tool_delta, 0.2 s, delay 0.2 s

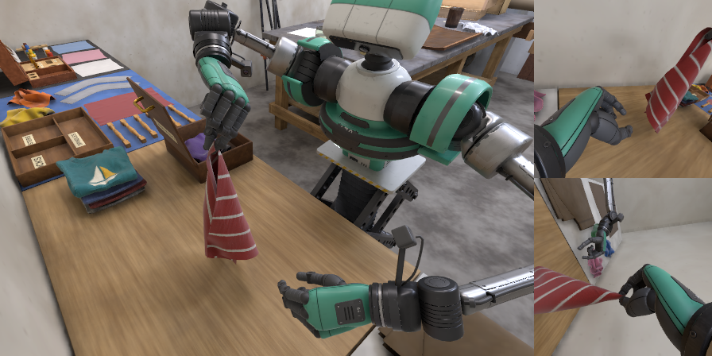R -90 267 414, -38 74 -55, 74 -12 -67, 0, tips 11 46 121, 17 52 124, 6 45 62, -10 42 56, -22 42 51. L 47 468 292, -49 54 69, 85 13 51, 12, tips 15 -27 124, 15 -66 126, 6 -44 74, -10 -40 66, -21 -39 59. Base. Camera 641, 0 63 78, 100 0 0

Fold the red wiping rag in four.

R503504496486502477500t511534477i508463474m500499501r500500500l501499501 L500500500t500500500i500500500m500500500r500500499l500500500 B500500500
